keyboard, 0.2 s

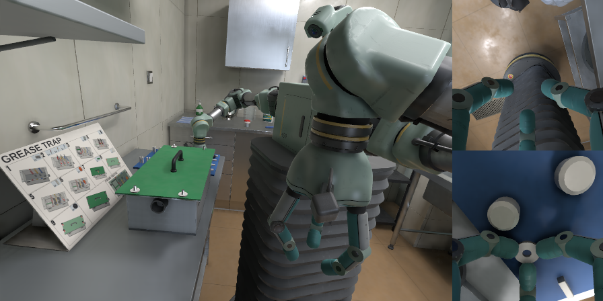R -111 483 1077, 0 100 0, 89 0 45, 20, tips 0 -19 132, 15 9 132, -15 9 132. L 129 217 246, 0 100 0, -100 0 -6, 34, tips 0 25 147, 21 -13 146, -22 -13 147. Base. Camera 492, 2 32 95, 100 -7 0

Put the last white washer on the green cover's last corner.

R> r8 x15
